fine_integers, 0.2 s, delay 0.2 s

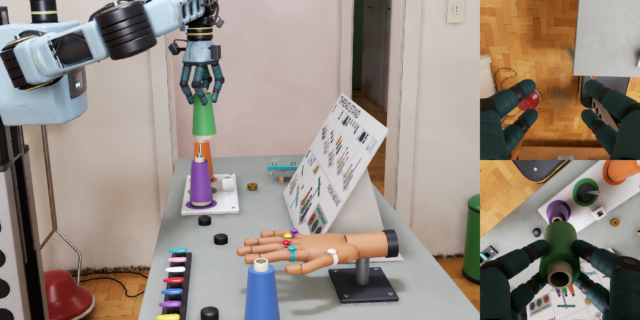R 428 -113 277, 0 -2 -100, 60 80 -1, 22, tips 19 -19 130, 19 19 130, -19 18 130, -19 -18 130. L 408 421 310, 0 0 -100, 0 -100 0, 50, tips 19 33 131, 19 -33 131, -19 -33 131, -19 33 131. Base. Camera 443 -1504 510, 5 96 -27, 100 -6 -3
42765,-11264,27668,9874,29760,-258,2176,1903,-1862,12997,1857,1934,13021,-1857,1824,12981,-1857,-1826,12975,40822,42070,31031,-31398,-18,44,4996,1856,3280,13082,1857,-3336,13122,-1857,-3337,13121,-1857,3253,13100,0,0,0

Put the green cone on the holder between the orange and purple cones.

41563,-1598,27572,9866,29790,-136,716,1871,-887,12644,1857,260,12341,-1857,400,12447,-1857,-443,12452,40801,42140,31013,-31420,-18,35,4992,1856,3300,13085,1857,-3343,13115,-1857,-3344,13115,-1857,3204,13133,12,-17,0
